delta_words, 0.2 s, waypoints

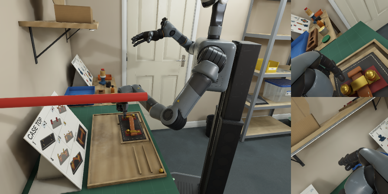R -24 111 1179, -50 40 -77, -82 5 57, 96, tips 17 -13 122, 29 106 123, 6 107 125, -18 107 121. L -118 565 1051, 0 100 -1, 33 -1 -94, 15, tips 17 -24 123, 25 -68 125, 6 -44 74, -13 -40 66. Base. Camera 1440, 2 38 92, 100 -5 0

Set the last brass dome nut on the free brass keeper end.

R right 0 L right 1 up 26 near 3t500500500i500500500m500500500r500500500 B500500500
